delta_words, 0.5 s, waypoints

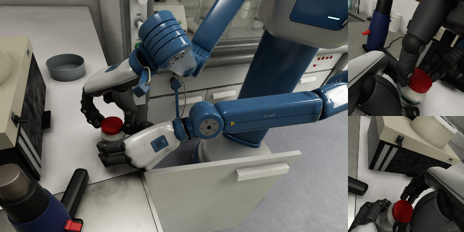R -127 398 389, -1 100 -1, -97 0 24, 57, tips 22 27 177, 34 104 178, 9 106 178, -14 61 79, -32 59 72. L -127 470 388, -72 55 43, 51 1 86, 57, tips 22 -25 176, 34 -103 178, 8 -103 177, -15 -61 79, -31 -59 72. Camera 1411, 7 67 74, 99 -11 0

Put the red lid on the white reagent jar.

R left 1 down 2 away 1 tipaway 1 ccw 37 open 14t499494500i500509499m500506500r500497511l502497509 L right 0 tipaway 0 close 15t505458489i498519496m500519494r500499500l501500500
